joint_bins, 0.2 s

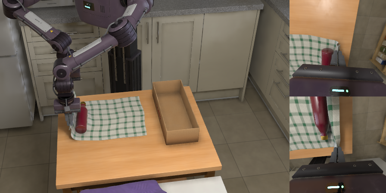R joints 84 16 -113 105 -67 -13 -39, 360 -29 93, 1 0 -100, 58 -81 0, 2. L joints 86 16 -116 68 -63 6 0, 552 109 91, 0 0 -100, 58 -81 0, 3. Torso joints 869. Base. Camera 1571 1046 1265, -70 -38 -61, -48 88 0

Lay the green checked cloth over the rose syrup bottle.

126 118 131 128 124 126 139 0 130 143 128 146 129 122 130 13 128 128 128 128
